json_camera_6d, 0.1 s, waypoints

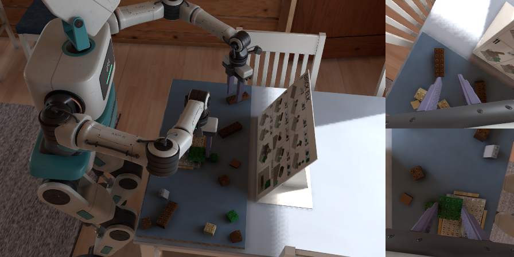R 17 85 1512, -1 68 73, -99 -11 9, 63. L 169 -136 1690, 0 68 73, 55 61 -57, 45. Base. Camera 1224, 1 -68 -73
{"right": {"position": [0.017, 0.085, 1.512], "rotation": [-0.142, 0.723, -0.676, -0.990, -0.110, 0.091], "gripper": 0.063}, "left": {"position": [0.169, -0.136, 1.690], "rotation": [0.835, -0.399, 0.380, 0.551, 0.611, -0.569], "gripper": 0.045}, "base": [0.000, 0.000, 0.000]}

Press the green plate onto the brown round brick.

{"right": {"position": [0.015, 0.091, 1.517], "rotation": [-0.150, 0.727, -0.670, -0.989, -0.114, 0.097], "gripper": 0.053}, "left": {"position": [0.169, -0.137, 1.689], "rotation": [0.835, -0.399, 0.379, 0.551, 0.611, -0.569], "gripper": 0.045}, "base": [0.000, 0.000, 0.000]}
